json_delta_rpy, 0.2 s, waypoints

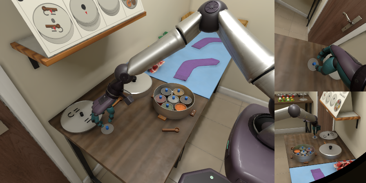R 600 178 899, 0 0 -100, 48 88 0, 22, tips 15 28 124, 24 65 125, 6 65 125, -10 40 66, -21 39 59. Base. Camera 226 444 1465, 44 -60 -67, -82 -57 -3

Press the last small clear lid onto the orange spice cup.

{"arm": {"position": {"x": 0.1, "y": -0.2, "z": -18.4}, "thumb": {"thumb_x": 0.0, "thumb_y": -0.7, "thumb_z": -0.1}, "index": {"index_x": 0.0, "index_y": -0.2, "index_z": 0.0}, "middle": {"middle_x": 0.0, "middle_y": -0.1, "middle_z": 0.0}, "ring": {"ring_x": -0.1, "ring_y": 0.2, "ring_z": -0.4}, "little": {"little_x": 0.3, "little_y": 0.0, "little_z": -0.3}}}
